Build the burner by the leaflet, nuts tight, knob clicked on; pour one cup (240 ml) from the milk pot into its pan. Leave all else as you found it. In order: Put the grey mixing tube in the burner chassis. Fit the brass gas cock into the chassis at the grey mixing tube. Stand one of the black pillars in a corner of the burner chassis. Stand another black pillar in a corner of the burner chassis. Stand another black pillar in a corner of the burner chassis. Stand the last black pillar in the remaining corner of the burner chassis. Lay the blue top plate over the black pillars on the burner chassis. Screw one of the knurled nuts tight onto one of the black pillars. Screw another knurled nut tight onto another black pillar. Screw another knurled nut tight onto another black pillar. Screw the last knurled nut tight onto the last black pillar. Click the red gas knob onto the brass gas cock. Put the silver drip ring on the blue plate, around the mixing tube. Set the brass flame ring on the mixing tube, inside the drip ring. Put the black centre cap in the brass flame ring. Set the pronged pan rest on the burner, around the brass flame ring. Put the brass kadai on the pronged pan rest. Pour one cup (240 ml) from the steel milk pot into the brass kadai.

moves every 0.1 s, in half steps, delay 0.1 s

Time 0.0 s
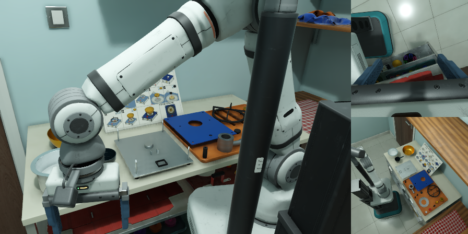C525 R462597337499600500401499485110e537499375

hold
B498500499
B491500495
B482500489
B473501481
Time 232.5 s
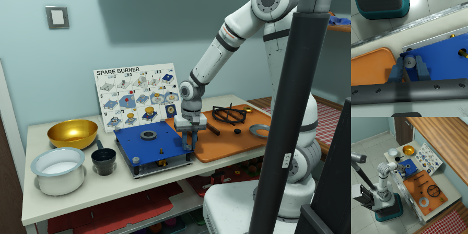C525 R515627458500600499401499489023e559498417

R500500500501618498500
R500500500501618498500
R500500500501620498500
R500500500501620498500
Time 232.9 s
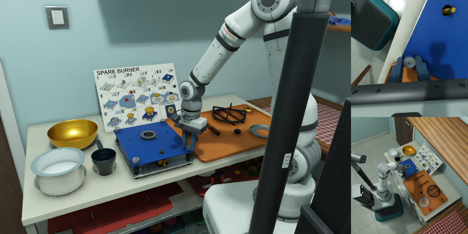C525 R515627458500600500424500565024e559498416

R500500500501620498500
R500500500501622498500
R500500500502622501500
R500500500502612501500
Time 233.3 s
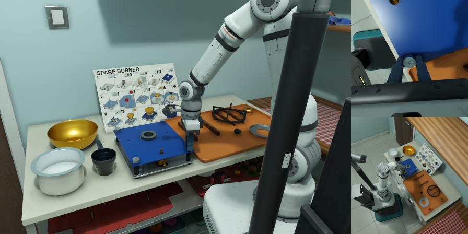C525 R515627457500600500496500600024e559498417

R500500500500576500500
hold
R500500500500508500500
R500500500500502500500
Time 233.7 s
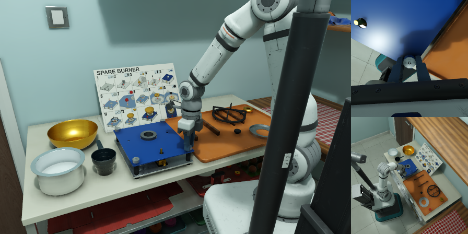C525 R515627457500600500547500588023e559498417

hold
R500500500500500500511
hold
hold
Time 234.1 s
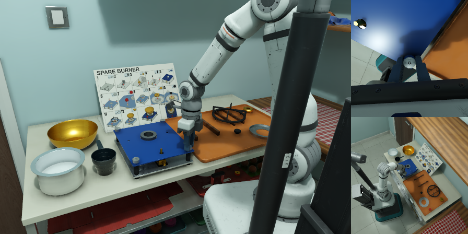C525 R515627457500600500548500588023e559498417

hold
hold
hold
R502484501
R505468504500498500514
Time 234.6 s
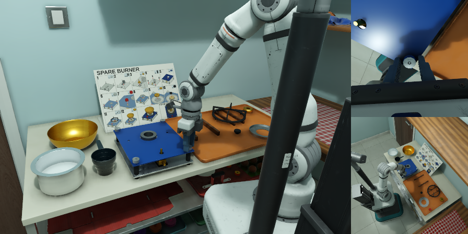C525 R515627457500600500548500588034e559498417

R526450518500492500500
R549446535500486500500
R575464552500478500500
R593490561500474500500
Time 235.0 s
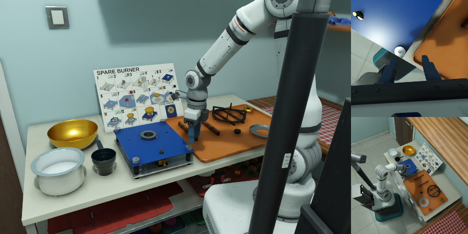C525 R521617462500600500542500591048e566495412

R600508565500470500500
R601510568500470500500
R601510568501470498500
R600510570501470498500
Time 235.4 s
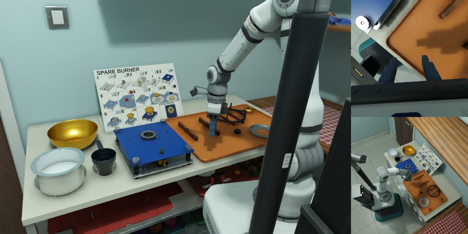C525 R541618475499600500523501597048e571495415

R601510568501470498500
R601510568501470498500
R601508568501470498500
R601510568500470500500
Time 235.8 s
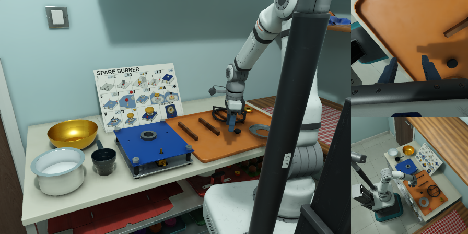C525 R562620489500600500502500600048e575497422

R600510570500470500500
R600510570501470498500
R600510570501470498500
R601510568501470498500
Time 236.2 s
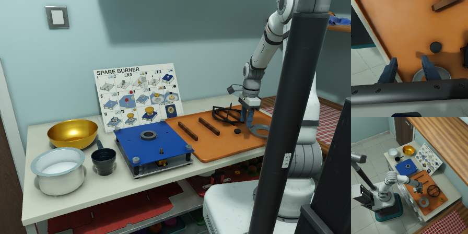C525 R582621503500600500482500598048e581500433

R603510568500470500500
R600510570502470501500
R600510570502472501500
R601510568501472498500
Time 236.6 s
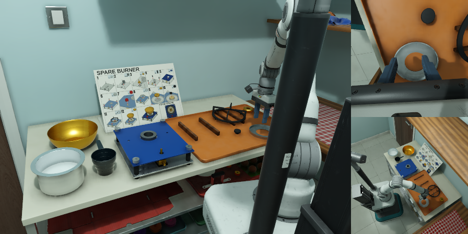C525 R603623517499600500461500592048e589506444

R601508568501470498500
R599508567501470498500
R592508563500472500500
R582508557500476500500
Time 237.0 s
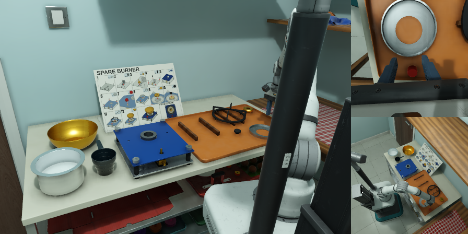C525 R623625530500600499444500583048e599514455

R565506544503482499500
R546504531503488499500
R524502515501492498500
R509500505
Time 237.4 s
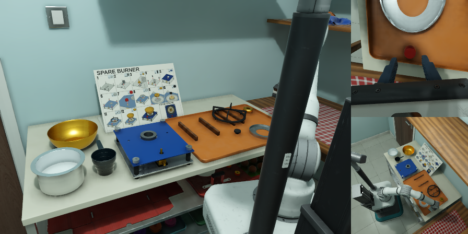C525 R635626539500600500434500575048e606522462

R500498500500500500500
hold
hold
R500510500
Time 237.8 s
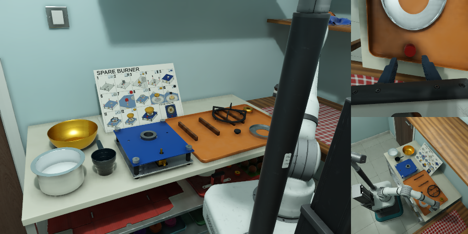C525 R635626539500600500434500575048e607523463

R498520499
R498542499
R498556499
R498558499
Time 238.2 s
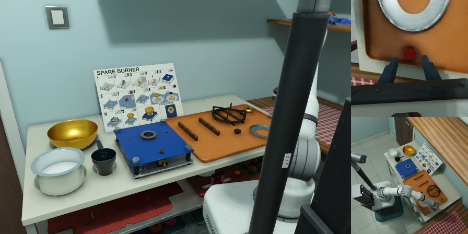C525 R635632539500600500434500575048e607524464

R499548502
R500536500
R500524500
R500512500
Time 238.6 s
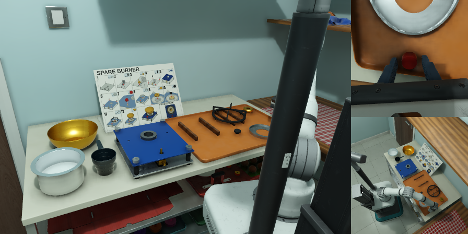C525 R635641539500600500434500575048e608529468

R500502500
hold
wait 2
R500500500500500500460
R500500500500500500460
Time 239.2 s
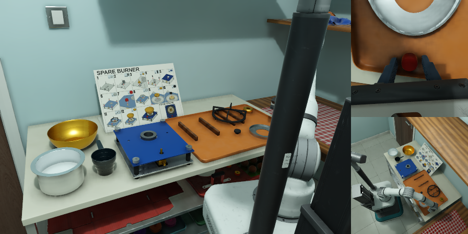C525 R635642539500600500434500575048e609529468

R500500500500500500460
R500500500500500500460
R500500500500500500467
hold
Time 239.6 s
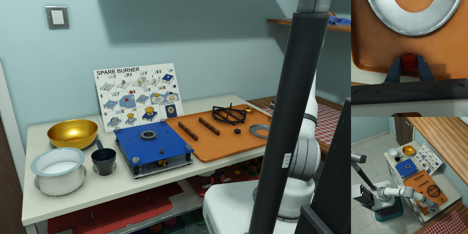C525 R635642539500600500434500575030e609529468

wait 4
R500484500
R500464500
R500430500
R497408497
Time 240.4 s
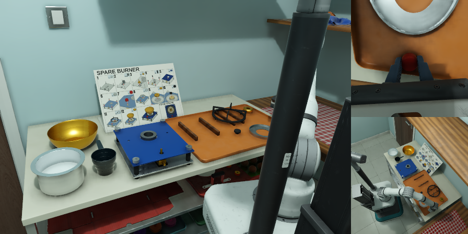C525 R635639539500600500434500575029e608528467

R486392493500498500500
R468398482500494500500
R436432465500490500500
R410470449500488500500
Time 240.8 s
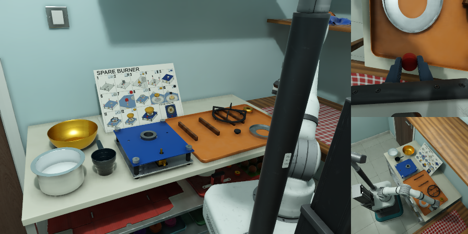C525 R632619537500600500432500574029e604519459

R396494440498486499500
R396500440500484500500
R396502440499484502500
R394502441499484502500
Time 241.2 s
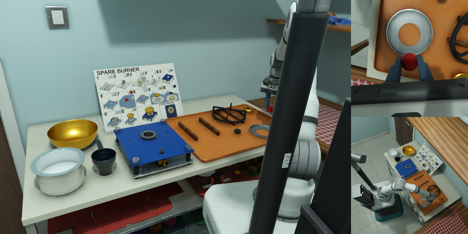C525 R613616526501600500426500567029e594509449

R394502441499486502500
R394502441500486500500
R396502440500484500500
R394502439497484501500
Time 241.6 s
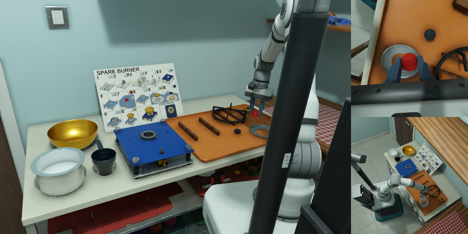C525 R591616514501600501419500559029e585503439

R396502442497484501500
R396502442499484502500
R394502441499484502500
R394502439499486502500
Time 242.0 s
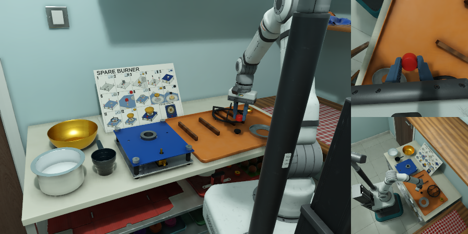C525 R570617502501600500413501549029e577499431

R396502442500486500500
R396502442500484500500
R393502443499484502500
R393502443499486502500
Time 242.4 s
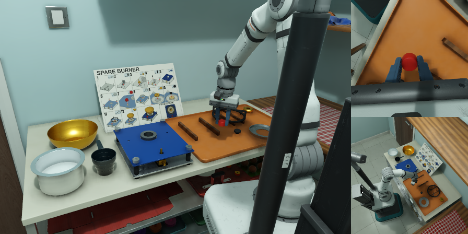C525 R549617490501600500408501539029e571497424

R394502441499486502500
R394502441499484502500
R394502441499484502500
R393504443499484502500
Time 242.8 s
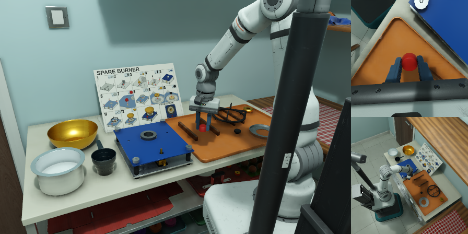C525 R527618478500600501404500529029e565497420

R393504443498484499500
R395502444498486499500
R402502448499486502500
R412502454499488502500
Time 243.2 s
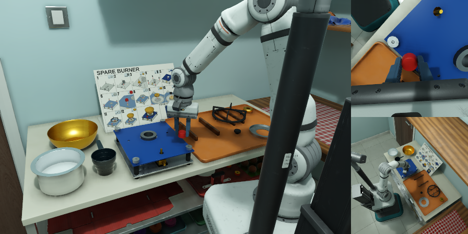C525 R506619466501600500402501519029e557499419

R430502464499490502500
R448502473499492502500
R471500486
hold
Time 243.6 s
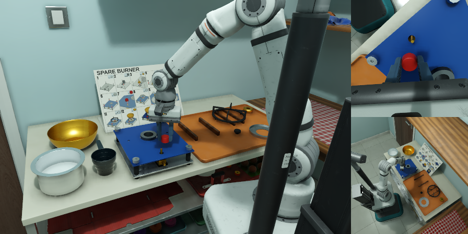C525 R491619458500600500401500511029e550500418

hold
hold
hold
R498504487
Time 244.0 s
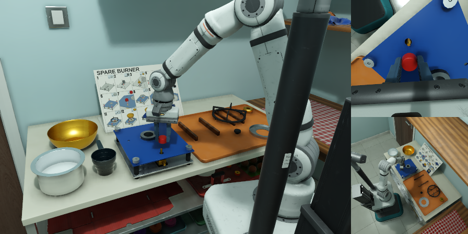C525 R490619457500600500401500511029e549501418

R496508471
R494510462
R495510466
R498514482
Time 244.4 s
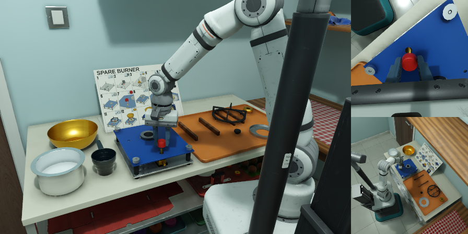C525 R489621452500600500401500511029e549500416

R501518496
R501520503
R499518502
R498512499
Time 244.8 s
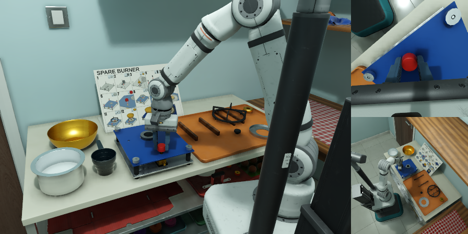C525 R489624451500600500401500511029e547501416

hold
R500504500
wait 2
R500510500
R500516500
R500518500
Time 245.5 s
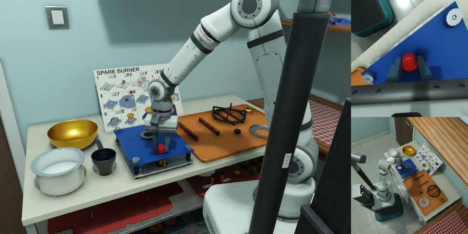C525 R489625451500600500401500511029e546501417

hold
hold
R499522502
R499526502
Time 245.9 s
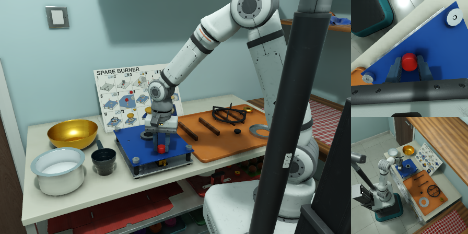C525 R489625450500600500401500511029e546501417

R500528500
hold
hold
R500512500
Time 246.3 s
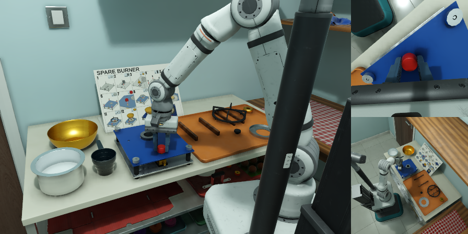C525 R489625450499600500401499511029e546501417

R500500500
R500498500
R500498500
hold
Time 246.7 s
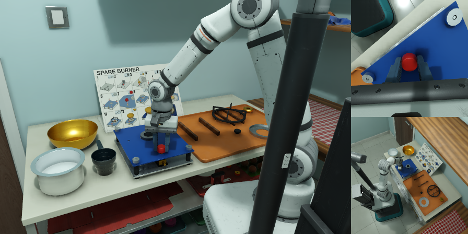C525 R489625450500600500401500511029e547502416

hold
R500498500500500500516
hold
hold
hold
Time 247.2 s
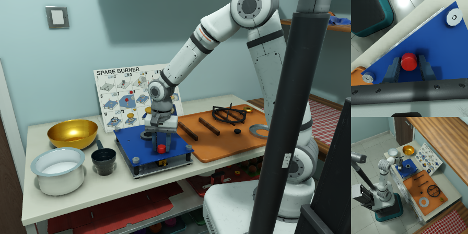C525 R489625451500600500401500511041e546501417

hold
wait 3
R501486503
R506472506500500500474
R529458521
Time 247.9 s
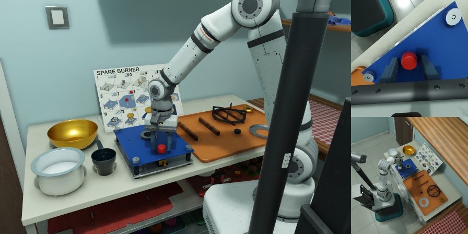C525 R489623451500600500401500511045e547501416

R555460537
R579474553
R589494561
R594506565
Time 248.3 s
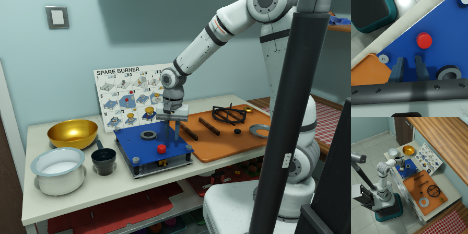C525 R501617459499600500401499511019e556498415

R595508566
R597508566
R595508566
R595510568
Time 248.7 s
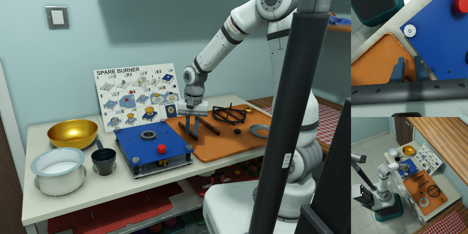C525 R520618472499600500401499511019e563497418

R595510568
R597512568
R595512568
R595512566
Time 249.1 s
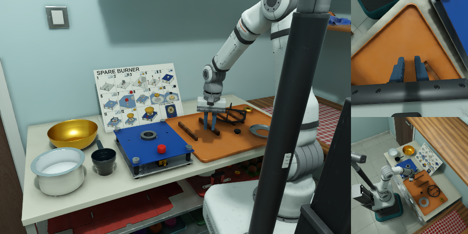C525 R539620486499600500401499511019e568498424

R595510566
R597510568
R597512568
R595512568
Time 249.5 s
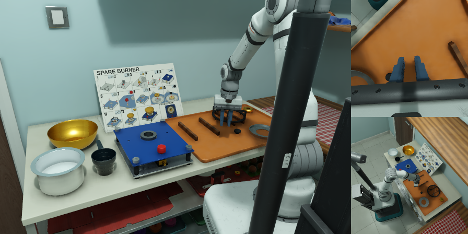C525 R559622499500600500401500511019e573500432

R595512568
R595510568
R595510568
R590510564500500500500
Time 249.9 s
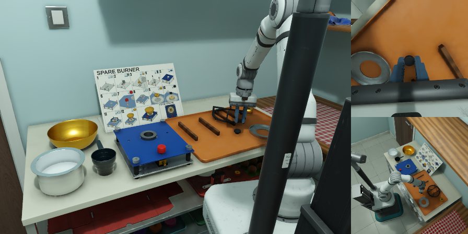C525 R578624513500600500401500511019e579504442

R583510559
R563508544
R541504529
R519502513
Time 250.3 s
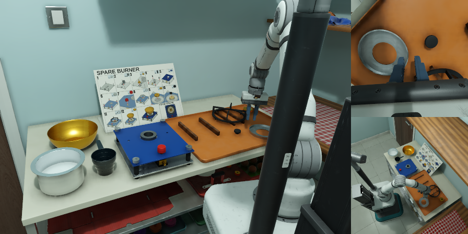C525 R593626523499600500401499511019e586509451

hold
hold
R498498499
hold
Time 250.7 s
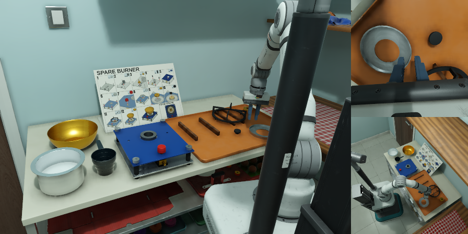C525 R594626524500600500401500511019e587510452

hold
R500508500
R498520499
R497540501
R496554501
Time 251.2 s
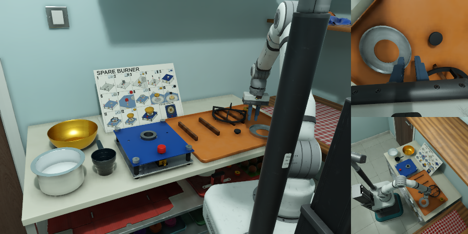C525 R594628524500600500401500511019e587511453

R496558499
R496550499
R498536499
R500524500
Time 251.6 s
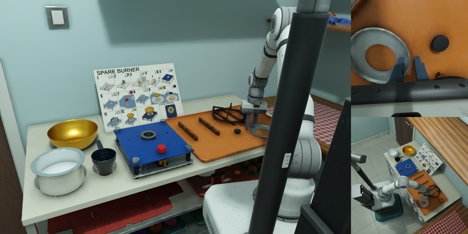C525 R594639525500600500401500511019e587515458

hold
R500502500
R500500500
hold
hold
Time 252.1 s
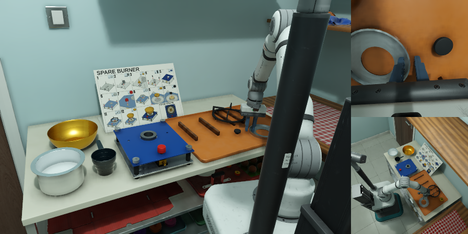C525 R593642525500600500401500511019e587516460

R500500500500500500480
hold
hold
hold
hold
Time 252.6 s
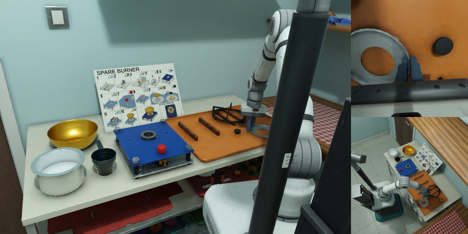C525 R593642525500600500401500511002e587516460

hold
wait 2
R500484500
R500464500
R502430501
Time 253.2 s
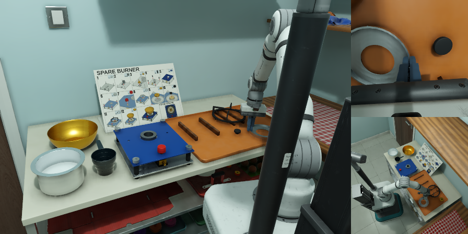C525 R593640525500600500401500511001e587516460

R498404499
R485390495
R464398487
R431432480
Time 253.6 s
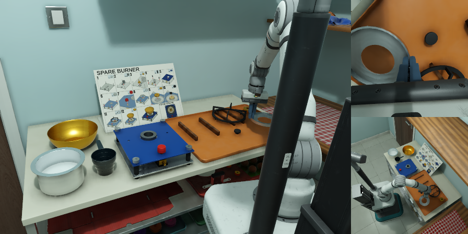C525 R591622524499600500401499511001e586509451

R402470471
R386496464
R384502463
R386502464
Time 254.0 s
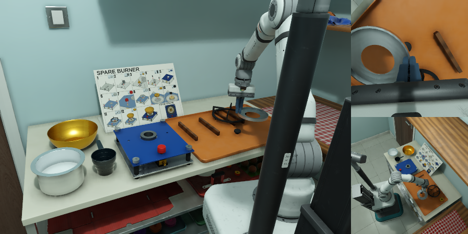C525 R572616518500600500401500511001e579504442

R385504465
R386504464
R386504464
R385502465501500498500
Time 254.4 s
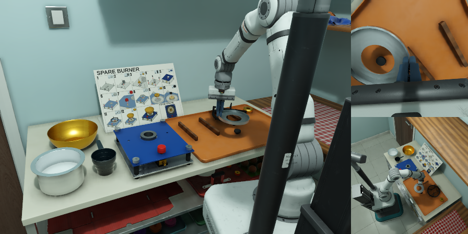C525 R549617511500600500401500511001e570503439

R383504465
R383504465
R386504464
R385502465
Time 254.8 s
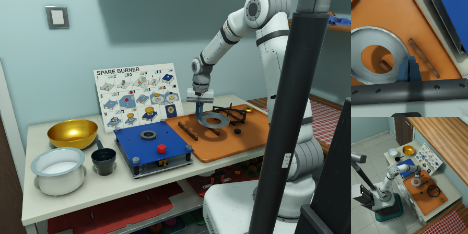C525 R525618504500600500401500511001e561504437

R385504465
R383504465
R385504465
R385504465
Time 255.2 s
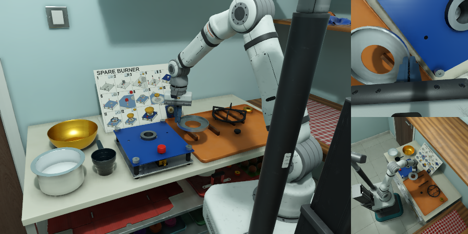C525 R502619496500600500401500511001e551507436

R385504465
R383504465
R386502464
R393502466
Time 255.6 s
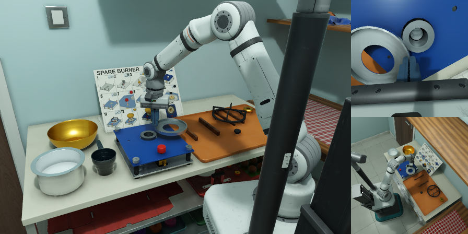C525 R478620489500600500401500511001e539512436

R404502470
R425502478
R448500484
R473498493
